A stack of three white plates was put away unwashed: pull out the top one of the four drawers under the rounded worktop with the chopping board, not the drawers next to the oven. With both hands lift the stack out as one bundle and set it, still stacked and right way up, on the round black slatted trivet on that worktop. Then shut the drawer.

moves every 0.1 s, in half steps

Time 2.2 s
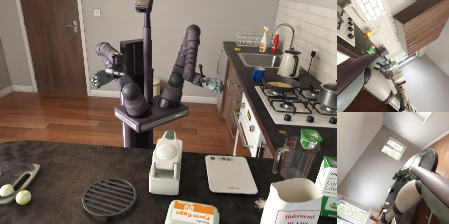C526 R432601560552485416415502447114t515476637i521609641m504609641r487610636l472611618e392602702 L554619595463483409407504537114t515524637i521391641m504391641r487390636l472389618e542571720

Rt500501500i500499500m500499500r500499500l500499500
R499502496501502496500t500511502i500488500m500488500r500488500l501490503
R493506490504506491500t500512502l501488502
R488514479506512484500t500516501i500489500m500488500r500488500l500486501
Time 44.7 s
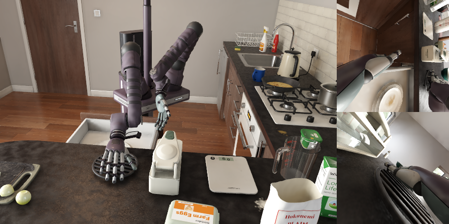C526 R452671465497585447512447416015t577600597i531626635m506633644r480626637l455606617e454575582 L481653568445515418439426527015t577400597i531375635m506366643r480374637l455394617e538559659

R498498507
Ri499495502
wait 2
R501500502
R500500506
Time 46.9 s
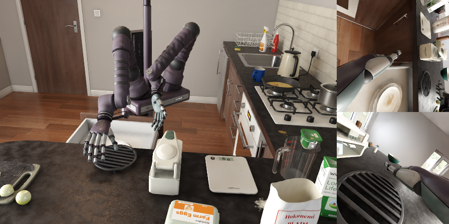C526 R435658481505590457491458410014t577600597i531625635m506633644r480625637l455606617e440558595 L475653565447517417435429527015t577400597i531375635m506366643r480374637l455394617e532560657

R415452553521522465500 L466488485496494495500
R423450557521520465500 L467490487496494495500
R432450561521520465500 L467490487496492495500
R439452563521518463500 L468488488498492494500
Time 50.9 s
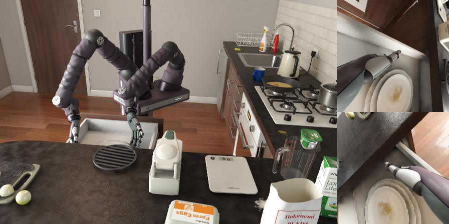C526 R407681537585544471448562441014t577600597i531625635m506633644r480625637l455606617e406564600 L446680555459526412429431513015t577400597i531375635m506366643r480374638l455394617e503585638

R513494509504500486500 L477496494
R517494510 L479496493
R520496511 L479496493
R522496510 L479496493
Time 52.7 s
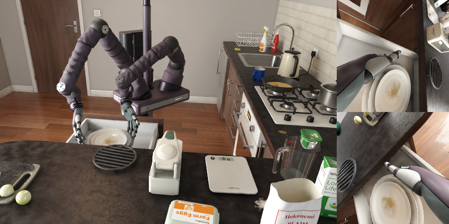C526 R411663542586541471450564442017t577600597i531625635m505638641r479626637l455604618e411552614 L441662556460527412428431511017t577400597i531375635m506361641r479376638l455394617e504576643

R510382499m502484507l500501500 L491378496m501521508r501500500
R508396485m502484507 L490390480m500522508
R509412474m502483507 L492406471r501500500
R509434473 L493432469496504501500m500519507r500499500
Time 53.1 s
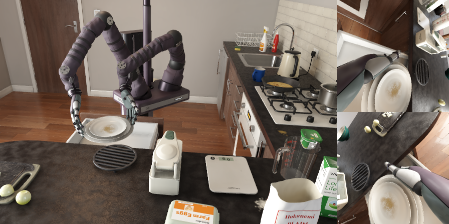C526 R411646540586541471450564442016t577600597i531625635m506636643r480625638l455605618e414545626 L441645554460527412428431511014t577400597i531375635m505367643r480376638l455394617e508570647

R511450474m501483506l500501499 L494448471
R513460471499498498500 L494458471m501516507
R513460465m501482507r501498501 L495458462
R514458448499500496500 L497456445497504503500
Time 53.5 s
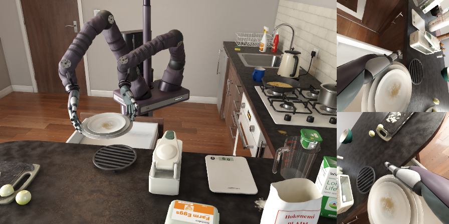C526 R411639534586541470449564443015t577600597i531625635m506635643r480625638l455606617e415544628 L441638548460527412428432512014t577400597i531375635m505367644r480375637l455394617e509570647

R518456430r501499501 L501454425
R524458410m501482507 L505456407497506503500m501516506
R530466400499500498500r500499500 L511460395
R536474394m501481507 L518470389497506503500
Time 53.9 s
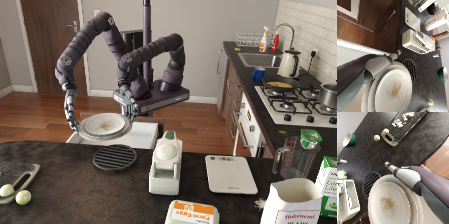C526 R412633519586541470449565443015t577600597i531625635m506635643r480625638l455606617e416546621 L443632533459527413428432512014t577400597i531375635m506367644r480375637l455394617e510576643

R543482396 L522478390497506503500m501515506
R545486404499500496500 L525486399
R545492416499502496500m500480507 L527490413495506504500m500515505
R542492436r500500501 L524492433
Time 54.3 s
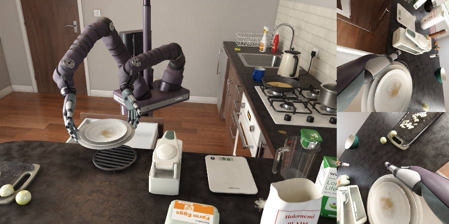C526 R418631502586541469448565444015t577600597i531625635m506635643r480625637l455606617e417551611 L449630515458527414428431513014t577400597i531375635m506367644r480375637l455394617e508587636

R539494454r500500501 L519492451m500515505
R538494464m500480507r501500500 L516492462496504501500
R538496466r501499500 L517494464m501514505
R545496460499500498500 L525496457497506503500m501513506
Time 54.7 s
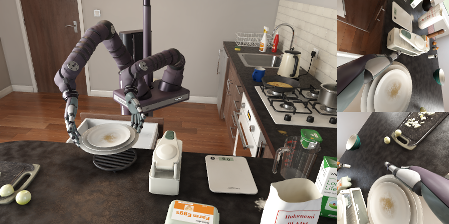C526 R422632494585541468448565445015t577600597i531625635m505634643r480626637l455606617e419554605 L453630506457527414428432514014t577400597i531375635m506367644r480375637l455394617e507594634

R553498454 L532498453
R555498459499500496500 L533496457
R547498468499500496500m501480507 L528496467496504501500
R532494482r500500499 L513494482
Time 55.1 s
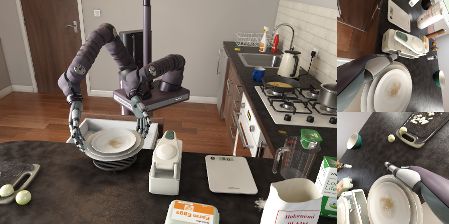C526 R429633486585541467447565445015t577600597i531625635m505634643r480625637l455606617e422557601 L460632498456527415429431515015t577400597i531375635m506365643r480374637l455394617e505602631

hold
Rm502481507
hold
Rr500500501 Lm500516506r500500499
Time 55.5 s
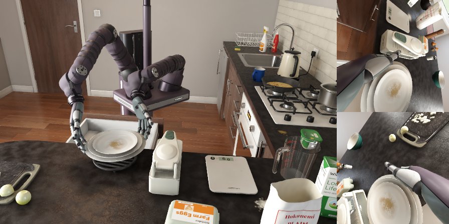C526 R430633485585541466447565446015t577600597i531625635m506634644r480625636l455606617e423557600 L461632497455527415429432516015t577400597i531375635m506365643r480374637l455394617e505603631

hold
R514492504 L491494505
R514500504 L491502505r500499500
R514510504m501481506 L491512505
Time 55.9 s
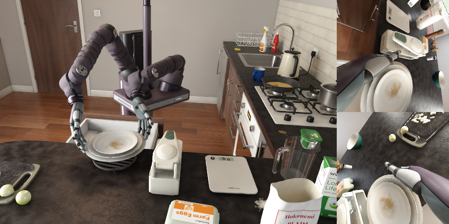C526 R430633485585541466447565446015t577600597i531625635m506634644r480626637l455606617e423557600 L461632497456527415429432516015t577400597i531375635m505366644r480374636l455394617e505604631

R514520504 L491518505
R513524502 L490520503
R513524502 L489522505
R512522505 L489522505
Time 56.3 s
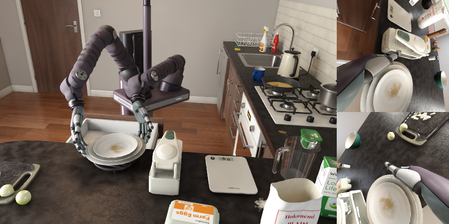C526 R430638485585541466447565446014t577600597i531625635m506633644r480626637l455606617e422559598 L461637497456527414429432516015t577400597i531375635m505366644r480374637l455394617e506605631

R512518505498498501500m500482506 L493516506m501514505
R509512504495498505500m500483506 L496510507499504498500
R504510501493498512500 L505504509501502496500
R500508500492498517500m500490504 L511500509502502491500
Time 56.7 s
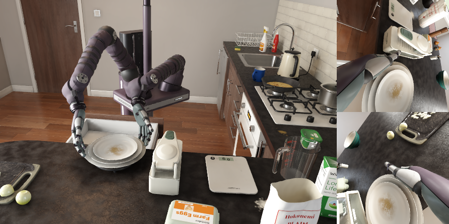C526 R430642485583543465445562444010t577600597i531625635m506625647r480625637l455606617e422559597 L462640498455528415428433516012t577400597i531375635m506372645r480374637l455394617e507605630

R500504500492498523500m500494502 L513496511503502489500m500508503
R498496501491498526500m500499501 L515488510504502486500m501504502
R496478501492500521500m500503499 L517470510502500487500m502500501
R492462500494500514500m501506498 L517456510502500491500m502498500
